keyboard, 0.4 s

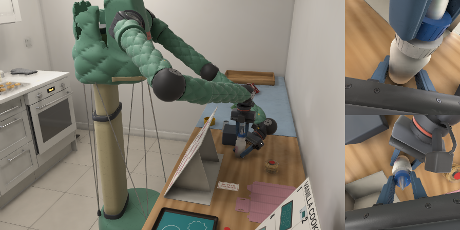R 333 645 1341, 0 100 0, 90 0 -43, 32. L 326 749 1338, -77 52 -36, -42 0 91, 49. Base. Camera 774, -1 37 93, 100 2 0

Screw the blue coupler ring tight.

R> z15 L> x10
